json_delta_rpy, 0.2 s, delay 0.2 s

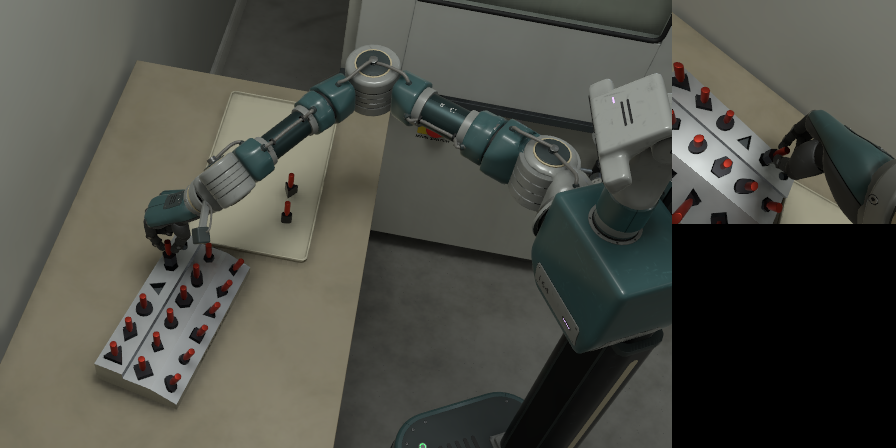R 650 -371 917, 0 0 -100, 87 -49 0, 0, tips 15 36 124, 16 59 125, 7 44 66, -10 41 59, -22 41 53. Base. Camera 803 566 2213, -28 -55 -79, -94 34 10

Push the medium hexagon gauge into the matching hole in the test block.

{"arm": {"position": {"x": -1.7, "y": 0.6, "z": -5.1}, "rotation": {"roll": -0.3, "pitch": -0.5, "yaw": 0.8}}}
